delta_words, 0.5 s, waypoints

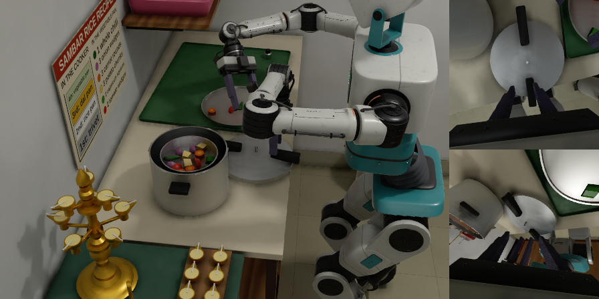R 47 1042 1544, 21 66 -72, 81 30 50, 80. L 132 1104 1410, -1 100 0, 29 0 96, 50. Base. Camera 1190, -2 62 78, 100 3 0

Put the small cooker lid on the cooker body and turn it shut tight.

R left 115 near 50 tipnear 16 cw 28 tipright 17 L right 8 down 10 away 18 tipaway 1 B500500500
